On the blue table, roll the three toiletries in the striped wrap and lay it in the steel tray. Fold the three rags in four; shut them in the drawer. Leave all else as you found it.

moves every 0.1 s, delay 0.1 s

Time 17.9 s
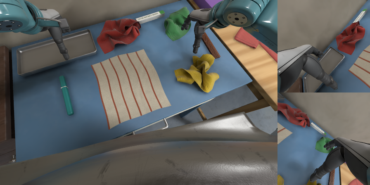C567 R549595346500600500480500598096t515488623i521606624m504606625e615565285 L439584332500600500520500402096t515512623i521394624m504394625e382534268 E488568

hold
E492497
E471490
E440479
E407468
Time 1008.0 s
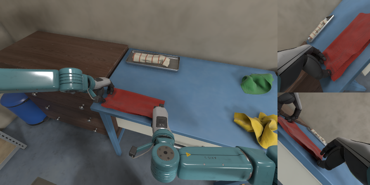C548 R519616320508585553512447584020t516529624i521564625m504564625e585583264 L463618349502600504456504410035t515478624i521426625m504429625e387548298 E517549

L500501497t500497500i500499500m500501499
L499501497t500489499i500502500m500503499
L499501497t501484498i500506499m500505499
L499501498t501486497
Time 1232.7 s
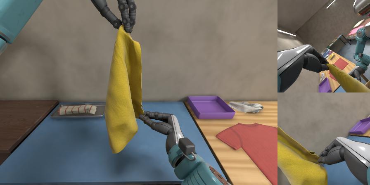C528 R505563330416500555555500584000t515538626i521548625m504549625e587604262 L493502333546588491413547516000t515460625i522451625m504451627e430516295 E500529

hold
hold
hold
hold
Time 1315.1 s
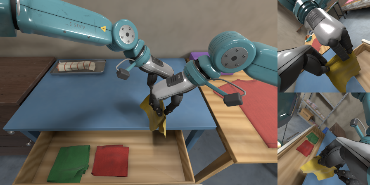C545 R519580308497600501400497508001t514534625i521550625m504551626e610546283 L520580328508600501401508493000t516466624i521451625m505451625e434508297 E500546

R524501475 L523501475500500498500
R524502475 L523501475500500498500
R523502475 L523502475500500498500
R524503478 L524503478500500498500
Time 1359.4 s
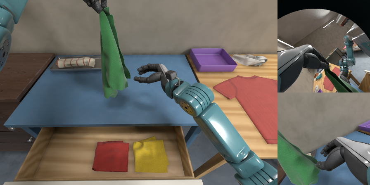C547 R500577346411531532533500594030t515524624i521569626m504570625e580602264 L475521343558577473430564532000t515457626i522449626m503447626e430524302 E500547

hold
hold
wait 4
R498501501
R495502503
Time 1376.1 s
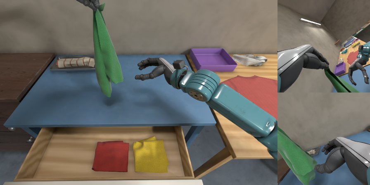C547 R502575348408534516517500598052t515513624i521580625m504580625e598583276 L472521347560576524429564472000t515457626i522450626m503447626e392545287 E500547

R498499496500504500500 L499500501500488500500
R498499496500505500500 L499500502500488500500
R498498496500505500500 L499500502500487500500e491492492
R498499496500505500500 L500499501501487500500
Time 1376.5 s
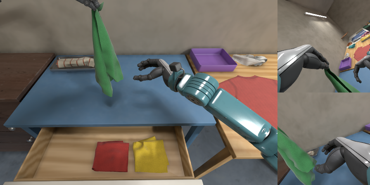C547 R501574346409534522524500597052t515513624i521580625m504580625e595586274 L471521348554577534435564459000t515457626i522450626m503447626e388544284 E500547

R498499496500504500500 L500499501500488500500
R498499497500503500500 L500500501500490500500
R499499498500503500500 L499500501500493500500
L500500500500496500500
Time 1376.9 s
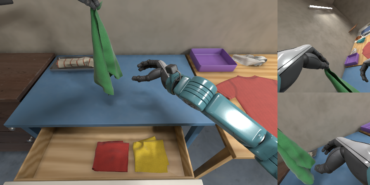C547 R500574345410534528530500595052t515513624i521580625m504580625e592589273 L471521349548576543444564448000t515457626i522450626m503447626e386541282 E500547

L500500500
hold
hold
hold
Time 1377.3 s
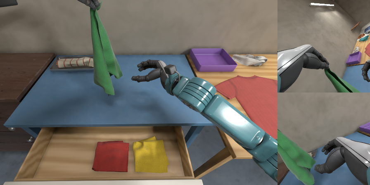C547 R500573345411534529531500595052t515513624i521580625m504580625e591590273 L471521349546576545445564446000t515457626i522450626m503447626e386541282 E500547

hold
hold
hold
hold
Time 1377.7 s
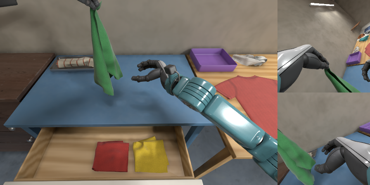C547 R500573345411534529531500595052t515513624i521580625m504580625e591590273 L471521349546576545445564446000t515457626i522450626m503447626e386541282 E500547

hold
hold
hold
R496501500500501500500
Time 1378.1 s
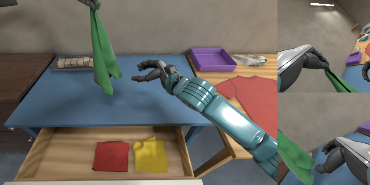C547 R500573345411534529531500595052t515513624i521580625m504580625e591590273 L471521349546576545445564446000t515457626i522450626m503447626e386541282 E500547

R492501501500502500500
R487501501500503500500
R485502502500504500500
R483502502500504500500
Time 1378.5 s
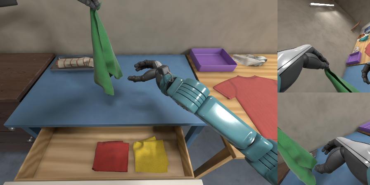C547 R496574345412534532534500594052t515513624i521580625m504580625e587591274 L471521349546576545445564446000t515457626i522450626m503447626e386541282 E500547

R483502502500504500500e479505504
R483502502500504501500e480504504
R483503503500504501500
R484504505
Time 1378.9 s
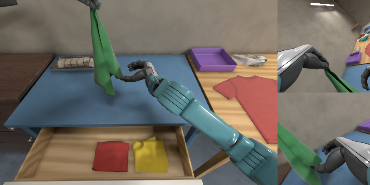C547 R489575347414534537540500592052t515513624i521580625m504580625e578594276 L471521349546576545445564446000t515457626i522450626m503447626e386541282 E500547

R485505506
R486506506
R486506506
R488504505
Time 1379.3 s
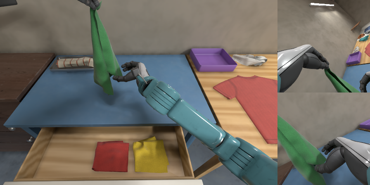C547 R483577349414534538541500591052t515513624i521580625m504580625e571595276 L471521349546576545445564446000t515457626i522450626m503447626e386541282 E500547

R492503504
R496502502
hold
hold
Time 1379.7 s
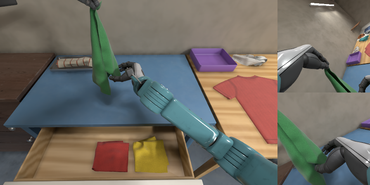C547 R480578350414534538541500591052t515513624i521580625m504580625e567595277 L471521349546576545445564446000t515457626i522450626m503447626e386541282 E500547

hold
hold
hold
R501500500
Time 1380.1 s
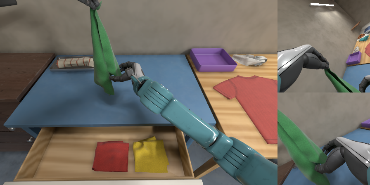C547 R480578350414534538541500591052t515513624i521580625m504580625e567595277 L471521349546576545445564446000t515457626i522450626m503447626e386541282 E500547

hold
hold
hold
hold
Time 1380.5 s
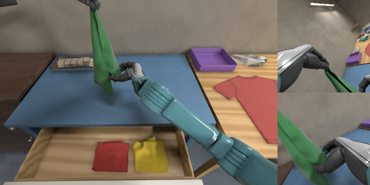C547 R480578350414534538541500591052t515513624i521580625m504580625e568595277 L471521349546576545445564446000t515457626i522450626m503447626e386541282 E500547

hold
hold
hold
hold
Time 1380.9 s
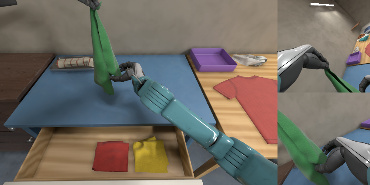C547 R480578350414534538541500591052t515513624i521580625m504580625e568595277 L471521349546576545445564446000t515457626i522450626m503447626e386541282 E500547

hold
hold
hold
hold
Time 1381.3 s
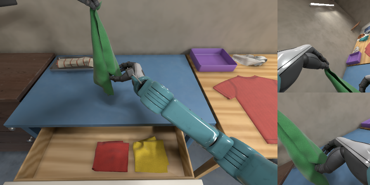C547 R480578350414534538541500591052t515513624i521580625m504580625e568595277 L471521349546576545445564446000t515457626i522450626m503447626e386541282 E500547

hold
hold
hold
hold
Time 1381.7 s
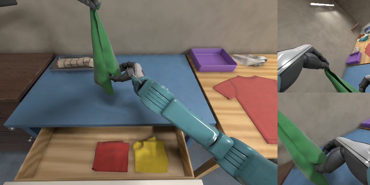C547 R480578350414534538541500591052t515513624i521580625m504580625e568595277 L471521349546576545445564446000t515457626i522450626m503447626e386541282 E500547

hold
R500500500500499500500t500506500i500495500m500495500
R500499501500497499500
R499498502500494499500i500495500m500495500
R499498502500493500500t500504500i500496500m500495500
R499499502500492500500t500504500i500496500e513490508
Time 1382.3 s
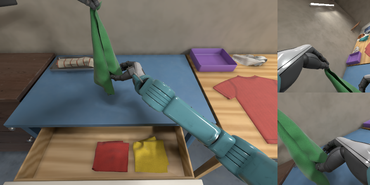C547 R480578351413534535537500593042t515519624i521576625m504576625e569594278 L471521349546576545445564446000t515457626i522450626m503447626e386541282 E500547

R500498502500492500500i500496500m500495500
R500498502500494500500t500504500i500496500m500496500
R500498501500496500500t500504500i500496500m500496500
Rt500504500i500496500m500496500
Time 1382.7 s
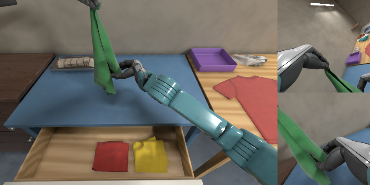C547 R479577351410534525527500596032t515523624i521571625m504570625e574590281 L471521349546576545445564446000t515457626i522450626m503447626e386541282 E500547

Rt500504500i500496500m500496500
Rt500504500i500496500m500496500
Rt500504500i500496500m500495500
Rt500505500i500496500m500495500
